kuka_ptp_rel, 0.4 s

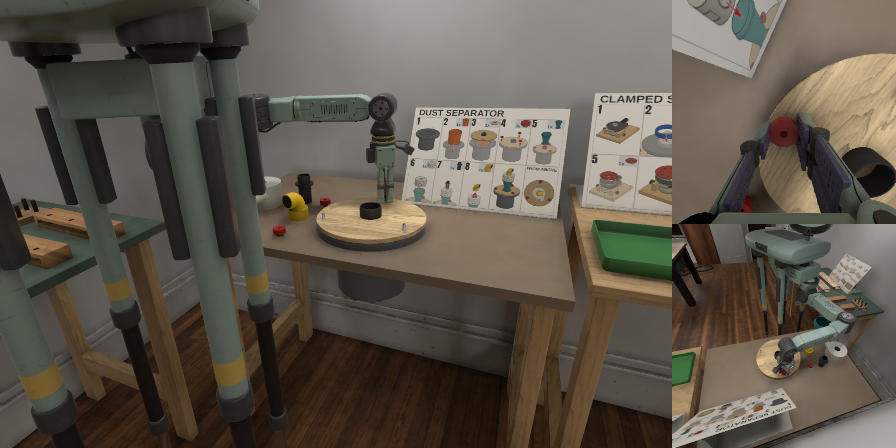R joints 10 94 89 98 86 90 -21, 496 -450 51, 0 -1 -100, -100 -5 0, 31. Torso joints 607. Base. Camera -600 -297 437, 92 -1 -40, -3 -100 -5

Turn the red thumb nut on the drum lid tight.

PTP_REL {A1 0.03, A2 -0.52, A3 -0.33, A4 0.07, A5 0.54, A6 0.38, A7 50.76}
GRIP(25.2)
